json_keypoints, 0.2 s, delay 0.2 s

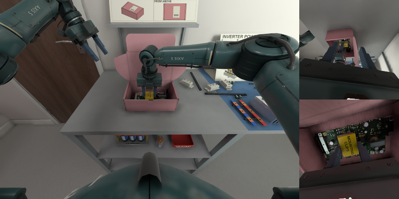R 527 1 847, 13 1 -99, 0 -100 -1, 44. L 589 224 1028, -1 -43 -90, 94 -30 13, 58. Base. Head 0 42. Camera 113 0 1182, 74 0 -67, 0 -100 0
{"right": {"points": [510.8, 0.6, 966.3, 526.8, 33.3, 847.5, 526.5, -30.8, 847.1]}, "left": {"points": [590.5, 275.6, 1136.7, 625.8, 212.2, 1033.5, 552.5, 235.9, 1023.2]}, "base": [0.0, 0.0, 0.000], "head": [-0.001, 0.733]}

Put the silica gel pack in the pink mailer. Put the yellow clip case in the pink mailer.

{"right": {"points": [510.9, 0.5, 962.0, 526.8, 30.3, 843.2, 526.5, -28.0, 842.8]}, "left": {"points": [618.8, 258.6, 1127.6, 651.6, 193.1, 1024.9, 574.1, 191.9, 1030.3]}, "base": [0.0, -0.1, 0.000]}
